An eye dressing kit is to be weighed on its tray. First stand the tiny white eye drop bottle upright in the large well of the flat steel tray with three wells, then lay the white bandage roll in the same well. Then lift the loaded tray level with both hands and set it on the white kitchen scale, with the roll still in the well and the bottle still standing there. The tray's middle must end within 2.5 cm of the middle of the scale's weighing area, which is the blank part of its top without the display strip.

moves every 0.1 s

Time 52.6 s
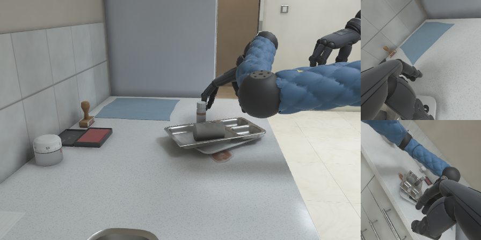C519 R601543477472596504408475468023t517527623i525566624m506567625r487540566e683505546 L533572487500600501595500468096t517513622i529398625m506393625r482393621e540539403

L502520500
L502522499
L501517496
L501509492
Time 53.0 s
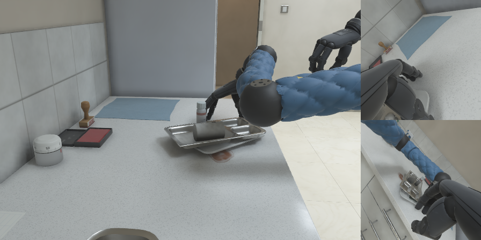C519 R601543477473596504408475468023t517527623i525566624m506567625r487540566e683505546 L533581486500600501595500468096t517513622i529398625m506393625r482393621e540543401

L501503490
L501500491
L501498492
L500498491
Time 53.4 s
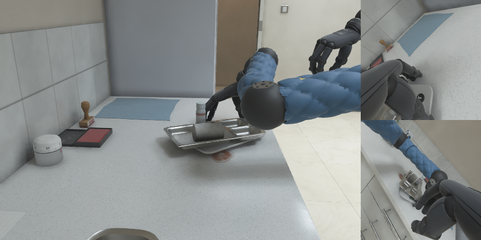C519 R601543478473596504408475468023t517527623i525566624m506567625r487540566e683505546 L533581483500600501595500468096t517513622i529398625m506393625r482392621e540543397

L499499487
L498499481
L497499475t498500500r500503501
L496499470
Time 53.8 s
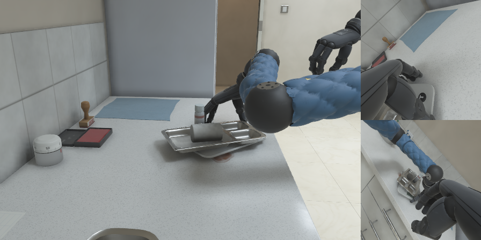C519 R601543478472596504408475468023t517527623i525566624m506567625r487540566e683505546 L532581475500600502594500467096t519514622i529398625m506393625r482391620e541542390

L495499466t497499500r500504501
L494499463t496498501r500505502
L494499462
L494499461t495497501
